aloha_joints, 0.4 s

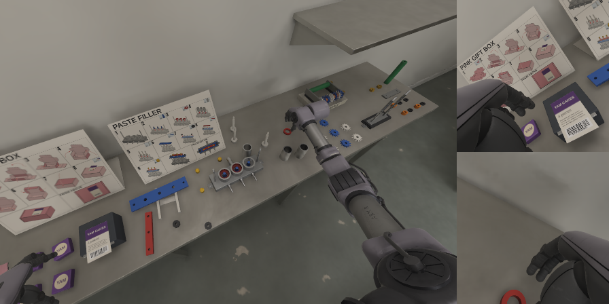R joints 25 40 61 30 -55 10, 547 -648 69, 0 1 -100, 90 -44 -1, 50, tips 15 14 125, 23 79 125, 5 80 126, -11 40 66, -27 38 60. L joints 2 39 134 31 -92 26, 443 358 216, 0 0 -100, -100 0 0, 96, tips 15 12 123, 26 -105 124, 5 -106 125, -16 -106 122, -40 -102 103. Torso joints 527. Base. Head -34 58. Camera 217 -39 776, 44 -30 -85, -56 -83 0
[0.039, 0.684, 2.346, 0.546, -1.609, 0.458, 1.00, 0.015, 0.012, 0.123, 0.026, -0.105, 0.124, 0.005, -0.106, 0.125, -0.016, -0.106, 0.122, -0.040, -0.102, 0.103, 0.433, 0.699, 1.067, 0.530, -0.968, 0.173, 0.52, 0.015, 0.014, 0.125, 0.023, 0.079, 0.125, 0.005, 0.080, 0.126, -0.011, 0.040, 0.066, -0.027, 0.038, 0.060, 0.527, 0.000, 0.000, 0.000, -0.592, 1.010]

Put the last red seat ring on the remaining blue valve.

[0.039, 0.685, 2.346, 0.547, -1.609, 0.459, 1.00, 0.015, 0.012, 0.123, 0.026, -0.105, 0.124, 0.005, -0.106, 0.125, -0.016, -0.106, 0.122, -0.040, -0.102, 0.103, 0.463, 0.676, 0.983, 0.509, -0.913, 0.142, 0.53, 0.015, 0.014, 0.125, 0.023, 0.079, 0.125, 0.005, 0.080, 0.126, -0.011, 0.040, 0.065, -0.027, 0.038, 0.060, 0.527, 0.000, 0.000, 0.000, -0.592, 1.010]
